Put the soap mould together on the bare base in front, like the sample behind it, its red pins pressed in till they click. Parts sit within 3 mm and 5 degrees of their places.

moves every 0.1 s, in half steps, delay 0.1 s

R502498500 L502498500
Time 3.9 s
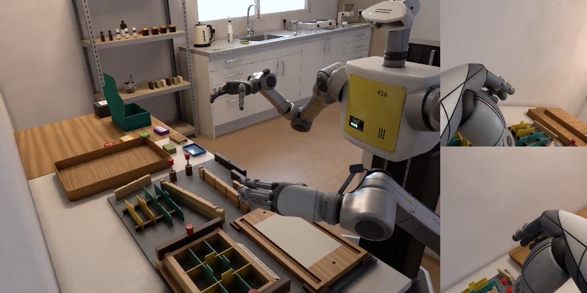C526 R502604562465538415408470525104t509490633i525612635m507613635r489613631e594655632 L522608411457535583589534531104t509510633i525388635m507387635r489387631e643644378

B501495503
B503484511
B507468522
B510454531
B513446536
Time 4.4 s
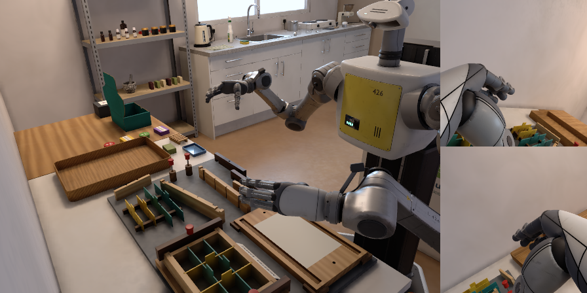C526 R493603563469539413407470520104t509490633i525612635m507613635r489613631e581655638 L521608413453535581587534536104t509510633i525388635m507387635r489387631e643644387

B513444538
B512448535
B509458528
B506472519
hold
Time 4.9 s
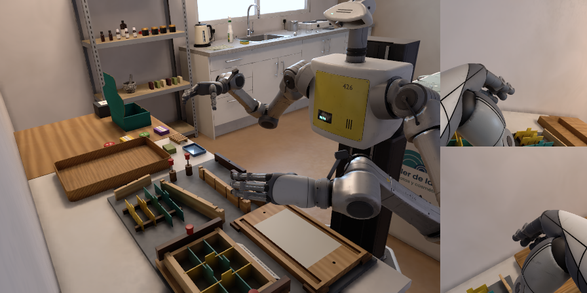C526 R472604565479538410405470509104t509490633i525612635m507613635r489613631e552655648 L517608420444536575582534545104t509510633i525388635m507387635r489387631e642644406

hold
hold
hold
hold
hold
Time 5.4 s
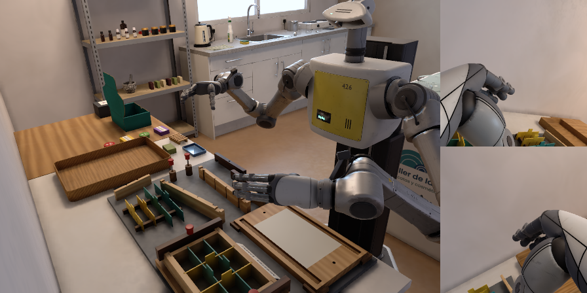C526 R473604564479538410405470509104t509490633i525612635m507613635r489613631e552655648 L518608419444535575582534545104t509510633i525388635m507387635r489387631e642644406

hold
hold
hold
L500498500498500502500
L494494497492498503500
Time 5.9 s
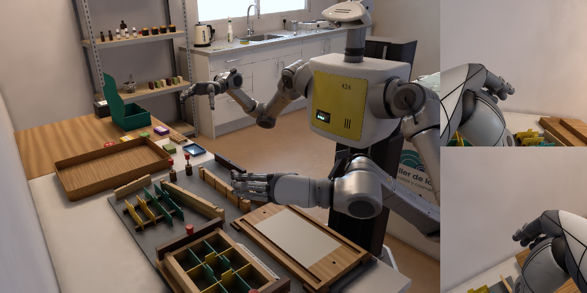C526 R473604565479538410405470509104t509490633i525612635m507613635r489613631e552655648 L517608419444536575582534545104t509510633i525388635m507387635r489387631e642644406

L488490495485494504500e493488491
L483486490477492508500e491482487
L479482488469492511500e488478485
L473474487460490516500e484474482
L471466487452488519500e482468480
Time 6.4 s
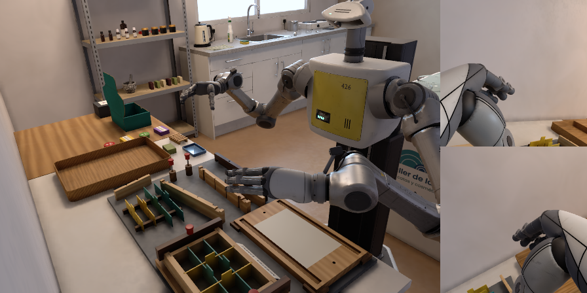C526 R473604565479538410405470509104t509490633i525612635m507613635r489613631e552655648 L512605416436547561576551541104t509510633i525388635m507387635r489387631e639639403

L469458489443488522500e480462478
L469448493435488525500e474458477
L468440499429488529500e476454475
L471432507420490532500e479446474
L476426520414494535500e476442475
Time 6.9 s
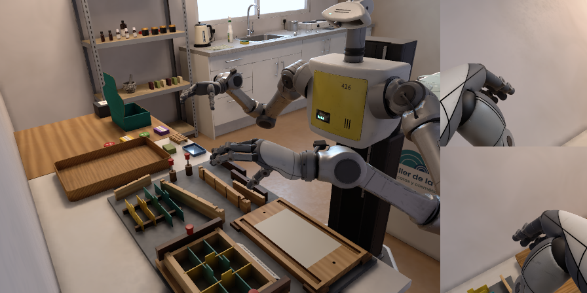C526 R473604565479538410405470509104t509490633i525612635m507613635r489613631e552655648 L503592412420556522558581507104t509510633i525388635m507387635r489387631e634627397

L480422534405498538500e478438476
L487424549399502540500e480432476
L493434562393504539500e482428478
L500446576389508538500e484424480
L507462589386514536500
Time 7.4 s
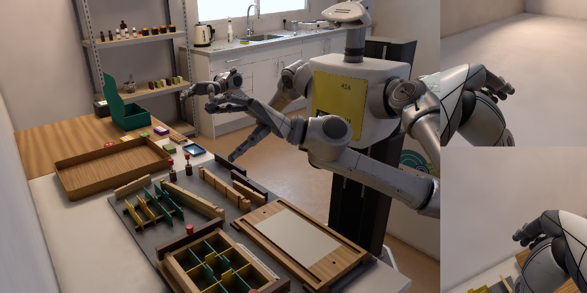C526 R473604565479538410405470509104t509490633i525612635m507613635r489613631e552655648 L498573424405526483531567432104t509510633i525388635m507387635r489387631e630610391

L512484596382520536500
L518504594380524533500
L520522593382526530500e493426491
L521532589384530528500e480430496
L516548578387532524500e476436499
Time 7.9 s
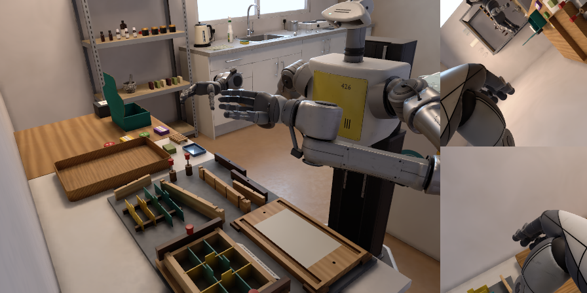C526 R473603565479538410405470509104t509490633i525612635m507613635r489613631e552655648 L502573449401483499505476403104t509510633i525388635m506387635r489387631e627591388

L515560566385536520500e472434501
L519578552382538514500e469432505
L525596529377542507500e471432507
L534610500373544499500e475432509
L540610464372542490500e479428512
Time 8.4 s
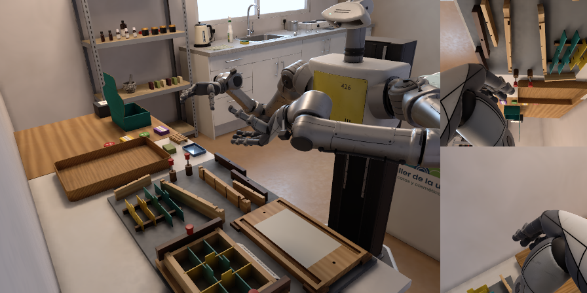C526 R472604565479538410405470509104t509490633i525612635m507613635r489613631e552655648 L509599461414504551488402487104t509510633i525388635m506387635r489387631e622574389

L540598430377536485500e483432512
L536576403385528482500e484436514
L532548389396520479500e484442514
L529524382404514480500
L524502384414508481500
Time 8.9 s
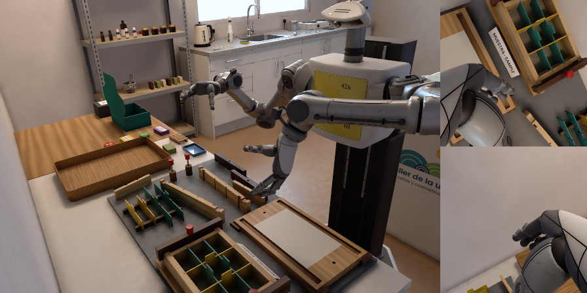C526 R473604565479538410405470509104t509490633i525612635m507613635r489613631e552655648 L517616437429558540482430569104t509510633i525388635m506387635r489387631e620559392

L523488394425502482500
L522478408437498483500
L518474425449496487500
L514474443461496490500
L510480461473498493500
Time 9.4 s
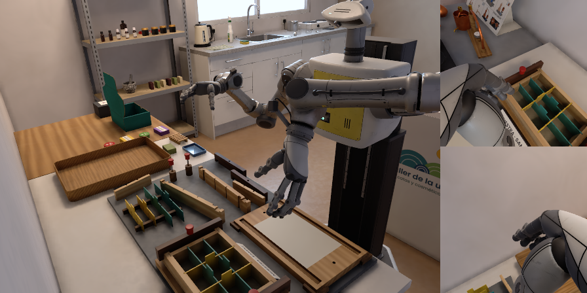C526 R473604565479538410405470509104t509490633i525612635m507613635r489613631e552655648 L522612412439579504476477594104t509510633i525388635m506387635r489387631e620550395

L509488477484498496500
hold
hold
hold
hold
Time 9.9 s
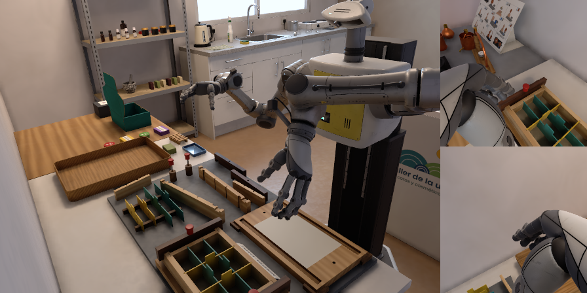C526 R473604565479538410405470509104t509490633i525612635m507613635r489613631e552655648 L523611409440580498475484595104t509510633i525388635m506387635r489387631e619549395

hold
L504498502
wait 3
R508498485502496498500t500503501i500497501m500497500r500497500
R511498469504492496500t501506501i500494501m500493500r500493500
R515496453507488495500t501509500i500491500m500491500r500491500
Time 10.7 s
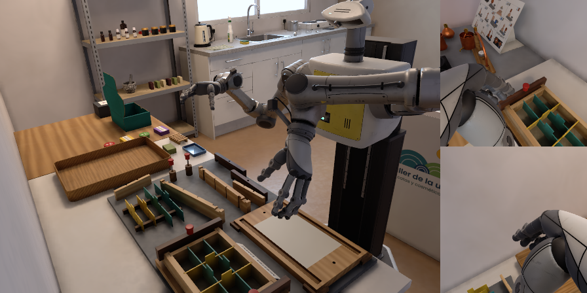C526 R473604563481539410405471507103t509492634i525610635m507611635r489611631e550654649 L523610409440580498475484595104t509510633i525388635m506387635r489387631e619549395

R518496444509484493500t502510500i500490499m500490500r500490500
R521496438509482493500t502509500i500491499m500490500r500490500
R521498438509484493500t502509500i500491500m500489500r500490500
R521498440509484493500t502510500i500491500m500489500r500489500
R523500440511484493500t502510500i500490500m500489500r500489500
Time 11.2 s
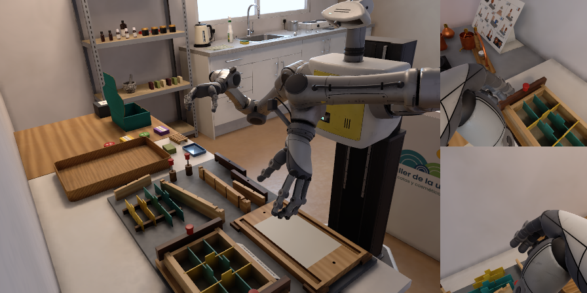C526 R478604548496546412403477493071t511507634i525594635m506594635r489595631e535647648 L523611409440580498475484595104t509510633i525388635m506387635r489387631e619549395

R521502438511482493500t502510500i500489500m500489500r500489500
R521506438511482493500t502510500i500489500m500489500r500490500e434478475
R521508440511484495500t502509500i500489500m500489500r500490500
R521510440511484495500t501509500i500490500m500495500r500495500
R521512440511484495500t501508500i500495500m500495500r500495500
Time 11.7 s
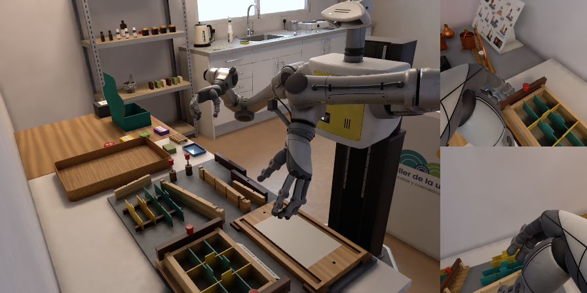C526 R483606532511554417404484476038t514522634i525577635m506576635r489578631e519641642 L523611409440580498475484595104t509510633i525388635m506387635r489387631e619549395

R520516442511484495500t500503500i500497500m500496500r500496500
R520520442510484497500t500503500m500497500
R518522444510484497500t501509498i500493499m500497499
R518524444510486497500t500501500i500499500m500499500e459502451
R520526446508486497500i500501500m500501500
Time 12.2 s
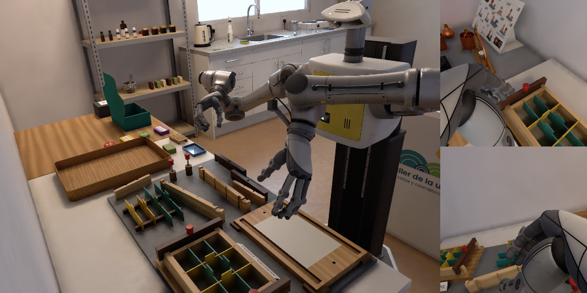C526 R488612518525561425408491462022t516532633i525569635m506571635r489573631e507637632 L523610409440580498475484595104t509510633i525388635m506387635r489387631e619549395

R520530448508486497500m500501500
R517536450510486497500
R515540451508488499500
R515542455508488499500
R514544459508490499500
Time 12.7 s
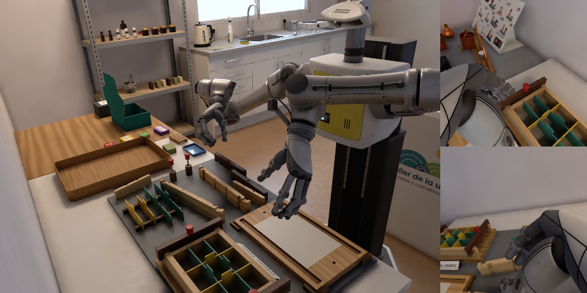C526 R493621504535566434413496450027t515529634i525572635m506572635r489573631e502640621 L523611409440580498475484595104t509510633i525388635m506387635r489387631e620549395

R514548465506490499500
R511554471504492500500e511530475
R509558477504494500500e516532482
R508556485504496500500e519528490
R505548492
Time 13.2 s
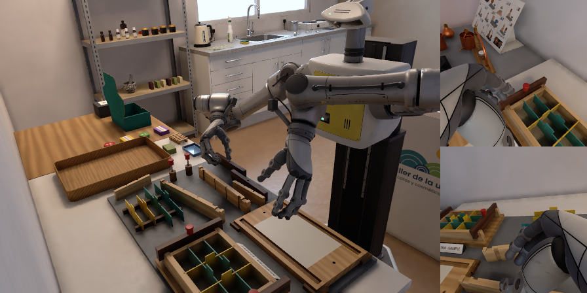C526 R496635496541569440417500444027t515529634i525572635m506572635r489573631e504646616 L523610409440580498475484595104t509510633i525388635m506387635r489387631e620549395

R504532498
hold
hold
L502498500
hold
hold
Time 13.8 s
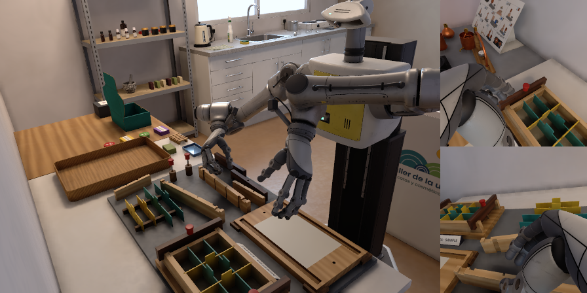C526 R496641496541570441418500443027t515529634i525572635m506572635r489573631e506648617 L523610409440580498475484595104t509510633i525388635m506387635r489387631e620549395

R502496500
hold
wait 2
R490502495
R479508490
R483524492
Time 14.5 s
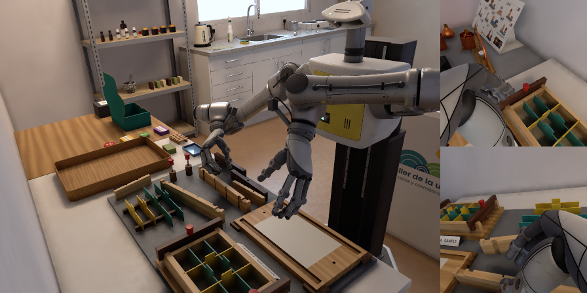C526 R494642495541570441418500443027t515529634i525572635m506572635r489573631e505648616 L523610409440580498475484595104t509510633i525388635m506387635r489387631e620549395

R494542497
R502556502
R502558502e532528505
R502548500
R502532500
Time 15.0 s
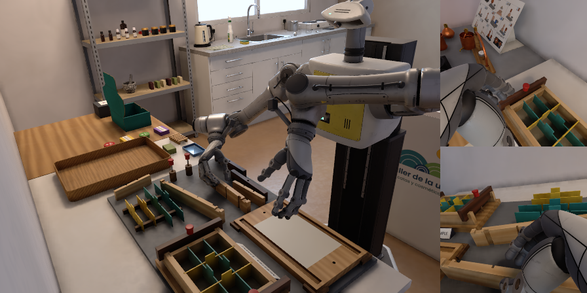C526 R493654494541569441418500443027t515529634i525572635m506572635r489573631e511653617 L523610409440580498475484595104t509510633i525388635m506387635r489387631e620549395

R502514500
R502504502
hold
Rt500502500i500499500m500499500r500498500
Rt501505500i500496500m500496500r500495500
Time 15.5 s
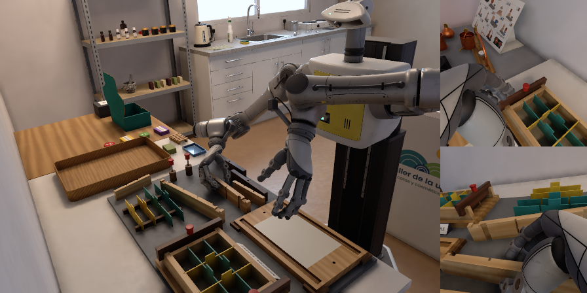C526 R493657494541570441418500443027t515529634i525572635m506572635r489572631e512654618 L523610409440580498475484595104t509510633i525388635m506387635r489387631e620549395

Rr500495500
Rt501504500i500496500m500496500r500495500
Rt501504500i500496500m500496500r500495500
Ri500496500m500496500r500495500
Rt501503500i500495500m500496500r500495500
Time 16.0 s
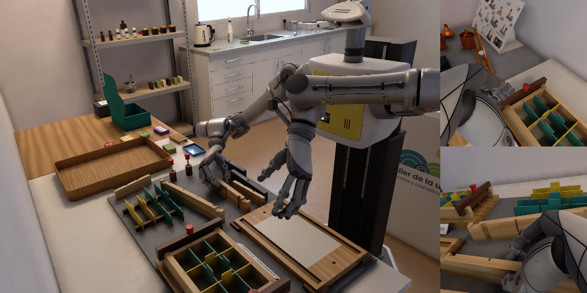C526 R493656494541570441418500443014t516535634i525565635m506565635r489565632e512654618 L523610409440580498475484595104t509510633i525388635m506387635r489387631e620549395

Rt500499500i500495500m500496500r500499500
Ri500500499m500495500
Rt500503500i500499500m501500500r500499499
Rt501510498i499497499m500500499
Rt502515496i499493498m500499499r500498499
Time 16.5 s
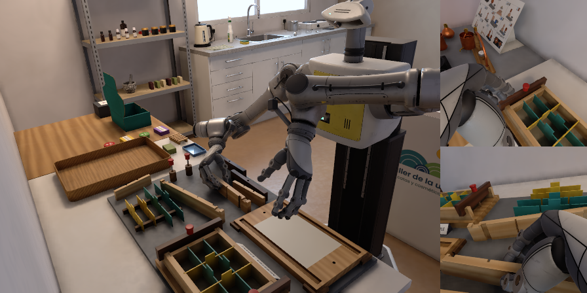C526 R493656494541570441418500443012t516535635i525563636m507563635r489563631e512653618 L523610409440580498475484595104t509510633i525388635m506387635r489387631e620549395

R502498500t502516495i499491497m499496498
R502492500t501515495
R502484500t501515495m500495498
R502474500t501515495i498491497
R502470500t501514495
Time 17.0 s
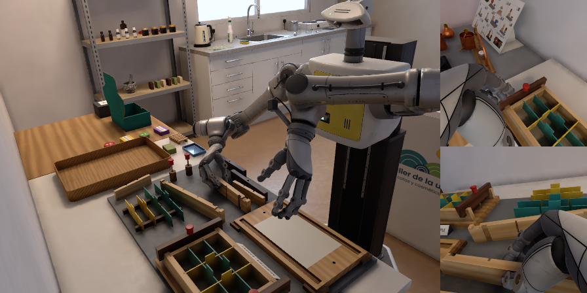C526 R493654494541570441418500443010t516536634i525563635m507563635r489563631e511653618 L523610409440580498475484595104t509510633i525388635m506387635r489387631e620549395

R502478500t501515495
Rt501515496
Rt501515496
Rt501515496
R502494500t501515495
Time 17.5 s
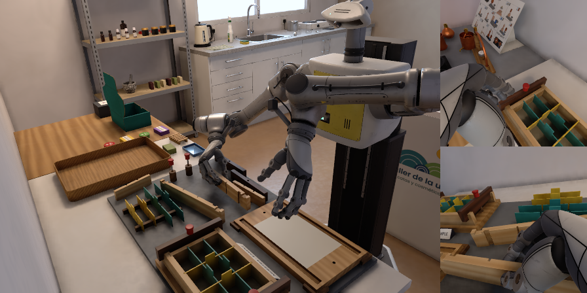C526 R493652494541570441418500443010t516536635i525563635m507563635r489563631e510652617 L523610409440580498475484595104t509510633i525388635m506387635r489387631e620549395

R504476498t501515495
R513458493t501515495
R537454474t501515495e478498459
R561460454t501515495e481510436
R579476440t501515495e486520422
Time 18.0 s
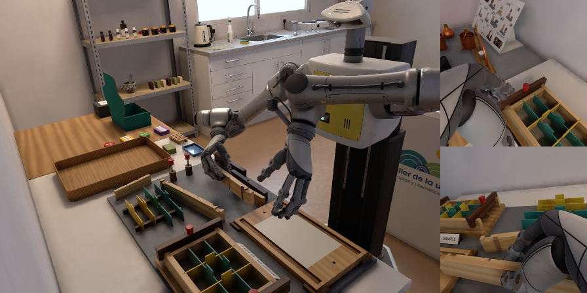C526 R500644489541570441418500443010t516536634i525563636m507563635r489563631e506651610 L523610409440580498475484595104t509510633i525388635m506387635r489387631e620549395

R583488436t501515495e495524417
R585496437500498502500t501515495e501528414
R587496437t501515495e506526410
R585498439t501515496e510524407
R585498439t501515496e516522405
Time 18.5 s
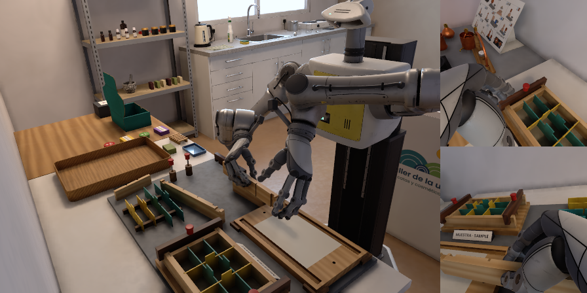C526 R521643473540570441418499443010t516536634i525563636m507563635r489563631e507658588 L523610409440580498475484595104t509510633i525388635m506387635r489387631e620549395

R585498437500500502500t501515495e520520404
R585496437t501515495e527516402
R583496436t501515495e530512405
R583496438t501515495e534510407
R583496438500498502500t501515495
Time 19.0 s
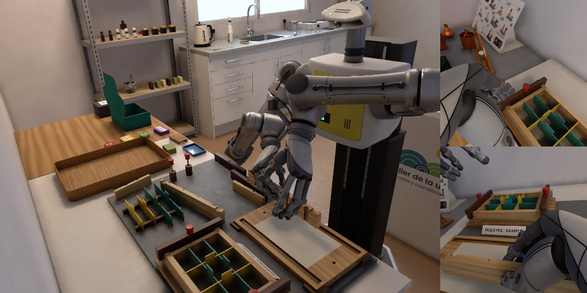C526 R542643456540570441418498443010t516536634i525563636m507563635r489563631e514662563 L523610409440580498475484595104t509510633i525388635m506387635r489387631e620549395

R583498440t501515495e509480414
R576506444t501515495e486462426
R565516453t501515495e468448440
R539524474t501515495e459450467
R515526492t500515495e457456489
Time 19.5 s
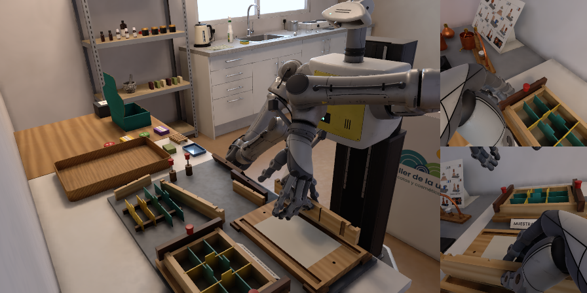C526 R560646443539571441418497442010t516536634i525563636m507563635r489563631e511653546 L523611409440580498475484595104t509510633i525388635m506387635r489387631e620549395

R500518502500500500500t500515496e470472503
Rt500515496r500499500e486486502
Rt500515495i499491497
Rt500515495
Rt500515495r500498499
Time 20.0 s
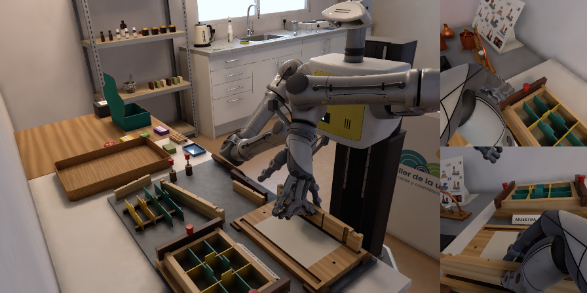C526 R560648442539571441418497442010t516536634i525563636m507563635r489563631e507650546 L523611409440580498475484595104t509510633i525388635m506387635r489387631e620549395

Rt500515495
Rt500515495
R500498504t500515495r500499500
Rt500515495
Rt500515495
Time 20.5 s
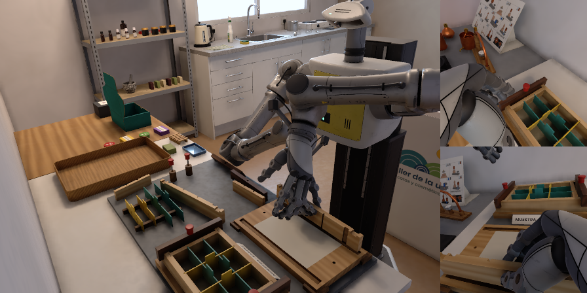C526 R560648443539571441418497442010t516536634i525563636m507563635r489563631e507650546 L523611409440580498475484595104t509510633i525388635m506387635r489387631e620549395

Rt500515495r500498499
Rt500515495
R502500504t500515495
R502502504t500515495
R500504504t500515495
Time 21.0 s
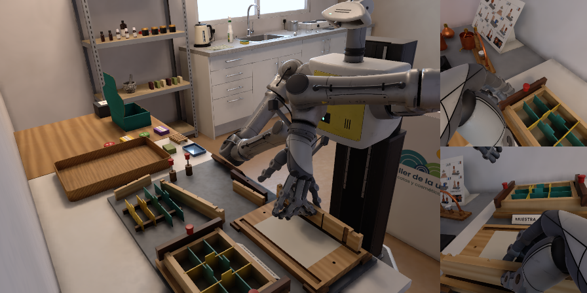C526 R560649443539571441418498442010t516536634i525563636m507563635r489563631e507650547 L523611409440580498475484595104t509510633i525388635m506387635r489387631e620549395

R500504502502500500500t500515495r500499500
R500504502t500515495
R502502502t500515495
R502504502t500515496r500498499e492494499
R502504502500500502500t500515496e490490499
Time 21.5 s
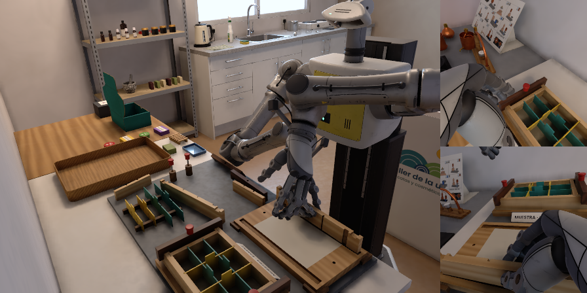C526 R560650443539571442418498442010t516536634i525562636m507563635r489563631e507650547 L523611409440580498475484595104t509510633i525388635m506387635r489387631e620549395

R500504502t500515495e490488499
R500502500500500500500t500515495e488486499
R502504500498500498500t500515495r500499500e484484500
R502504502t500515495e482482502
R500502504496500498500t500515495e481482504
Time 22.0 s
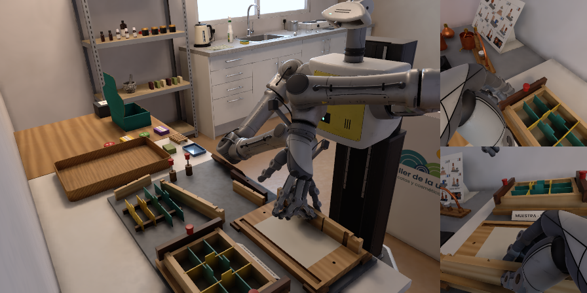C526 R560652442539571442418498442010t516536634i525562636m507563635r489563631e504646546 L523611409440580498475484595104t509510633i525388635m506387635r489387631e620549395

R500502504t500515495r500498499e482480502
R500504504t500515495e482480502
R500504504t500515495e480476500
R500504504t500515495e482480498
Rt500515496r500499500e490488499
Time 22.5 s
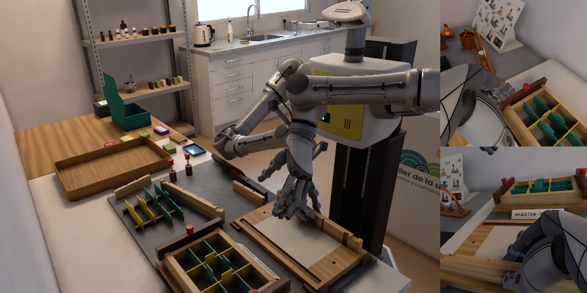C526 R560653443540570441418498442010t516536634i525562636m507563635r489563631e500641546 L523611409440580498475484595104t509510633i525388635m506387635r489387631e620549395

Rt500515496
Rt500515496
Rt500515495r500498499
Rt500507498i499495499m500498500r500499500 L510490497498498502500
Rt500499500i500499500m500499500r500500501 L526474487493496507500
R500500502498500500500i500501500m500501500r500501500 L551470471489494513500
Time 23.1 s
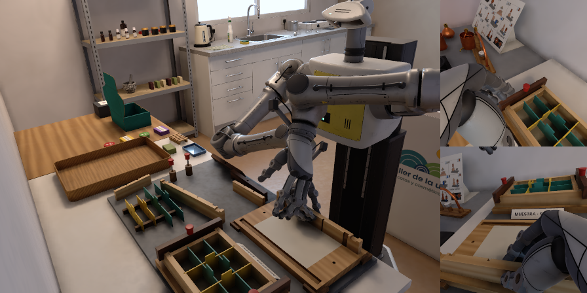C526 R560653443540570441418498442011t516535635i525563636m507563636r489563631e500641546 L525609408440580497474485595104t509510633i525388635m506387635r489387631e622548395

R502500502 L575482458484490518500
Rt500500499i500501500m500502500r500502499 L592496449480486522500
R502498502500500500500t500499500i500501500r500502500 L596502448477484524500
R500498502t499495500i500505500m500505500r500506500 L588506451478486522500
Rt499493500i500509499m500508500r500508500 L579516456480488520500
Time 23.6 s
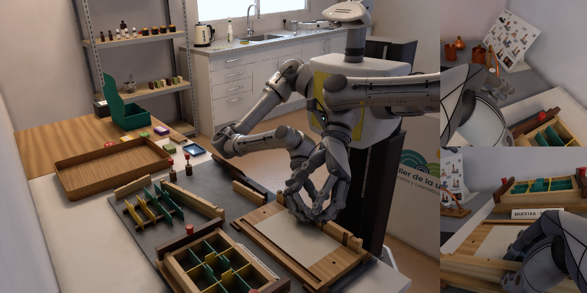C526 R560654443540569440418498442017t516533635i525566636m507566636r489566631e500641546 L547606394427564476466496594104t509510633i525388635m506387635r489387631e646550393

Rt499495500r500507500 L556518470485490512500
Rt500498500i500504500 L528510487
L506500499498498502500
Rt500501500
R502482502
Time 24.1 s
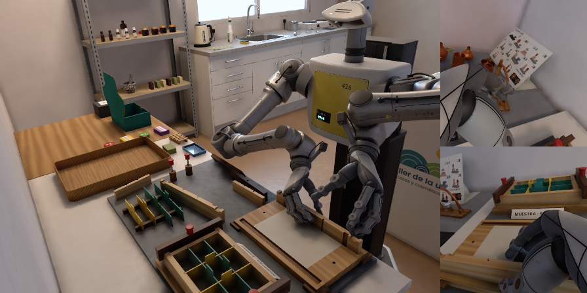C526 R560654443540569440418498442029t515528635i525573636m507573636r489573631e499641547 L554609389424557469462500593104t509510633i525388635m506387635r489387631e653553393

R504456502
R491436507i500499500m500499500
R470430513502498502500
R443444522504496502500
R420470532504494502500
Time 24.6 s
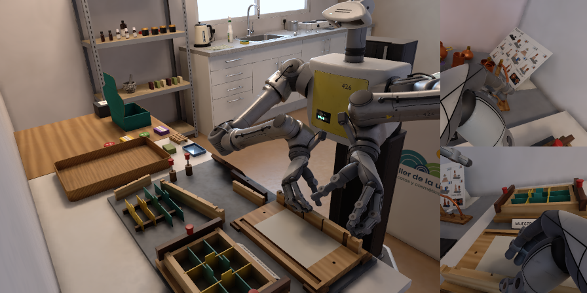C526 R556641444540570441419497442027t515529635i525572636m507572636r489573631e493631546 L554609389424557469462500593104t509510633i525388635m506387635r489387631e653553393

R405490538504492502500
R399496540506492503500e454466596
R399498538506492503500
R399498538506494503500
R397498537504494502500
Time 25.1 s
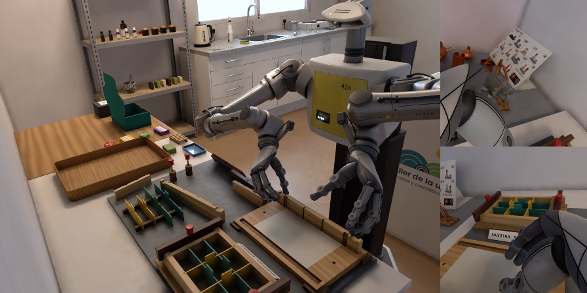C526 R531639453542574447423498437027t515529635i525572636m507572636r489573631e482621569 L554609389424557469462500593104t509510633i525388635m506387635r489387631e653553394

R399498538504492504500
R399498538504492504500
R399498538506494503500
R399498538506494503500
R399498540504494504500
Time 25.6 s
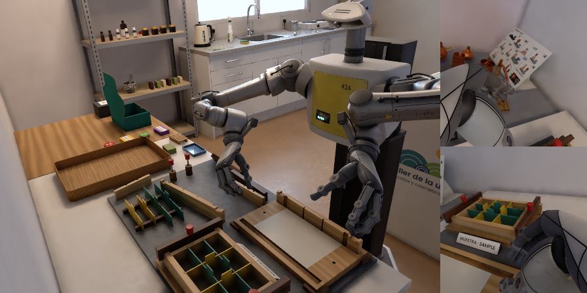C526 R505639462543577453427499432027t515529635i525572636m507572636r489573631e478610588 L554609390424557469462500593104t509510633i525388635m506387635r489387631e653553394

R401498538504494504500
R401498538504494504500
R401502538506492503500
R401508538504492504500
R418520531504494504500
